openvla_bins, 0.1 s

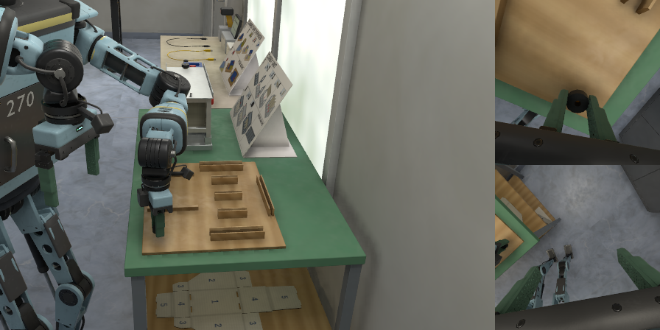R -303 31 890, -5 89 45, -31 42 -86, 110. L -224 158 1280, -5 89 45, 40 43 -81, 28. Base. Camera 772, 5 -89 -45

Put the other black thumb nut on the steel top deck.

128 128 128 128 128 128 255 129 113 133 129 125 126 41 128 128 128
